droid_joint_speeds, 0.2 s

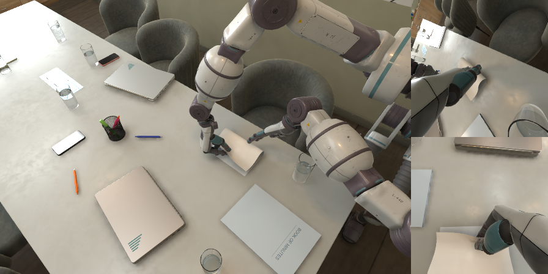R joints -14 142 -32 100 17 36 151, 479 -578 28, -50 53 -68, 65 -28 -70, 0, tips 21 50 154, 25 67 156, 9 56 78. L joints 109 -13 -90 103 58 -85 5, 424 -379 107, 41 29 -86, 17 91 39, 35, tips 72 -128 91, 38 -178 119, 6 -189 126. Torso joints 363. Camera 1015 -172 978, -44 -43 -78, -65 75 -5

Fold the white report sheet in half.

[-0.07, 0.07, 0.10, -0.05, -0.08, 0.03, -0.07, 1.00, 0.000, 0.000, 0.000, 0.000, 0.000, 0.000, 0.000, 0.000, 0.000, 0.00, 0.01, 0.00, 0.01, 0.00, 0.00, 0.00, 0.71, 0.000, 0.000, 0.000, 0.000, 0.000, 0.000, 0.000, 0.000, 0.000, 0.000]
